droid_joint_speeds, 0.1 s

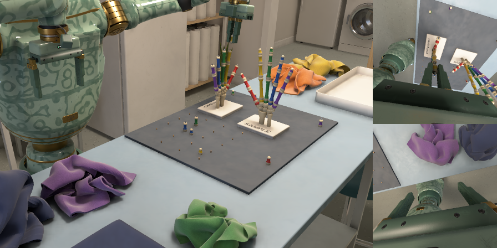R joints 125 44 -89 126 -104 115 -135, 381 -156 1040, 0 0 -100, 0 -100 0, 110. L joints 137 79 -104 88 -128 139 -130, 443 493 1065, 1 -16 -99, 100 1 1, 13. Torso joints 242. Base. Camera 1238 -661 1391, -59 68 -43, 75 66 2

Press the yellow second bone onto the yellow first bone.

[0.00, 0.00, 0.00, 0.00, 0.00, 0.00, 0.00, 0.00, 0.00, 0.00, 0.00, 0.00, 0.00, 0.00, 0.00, 1.00, 0.000, 0.000, 0.000, 0.00]
